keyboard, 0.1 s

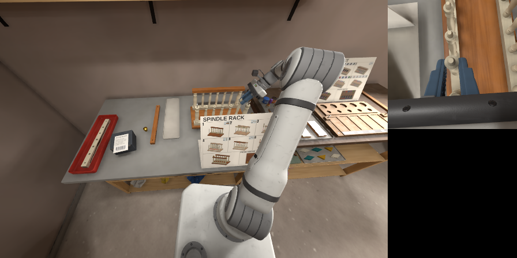R 282 494 596, -60 80 -5, -7 1 100, 16. Base. Camera 707, 0 79 62, 100 0 0

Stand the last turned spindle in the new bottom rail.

> f3 x16
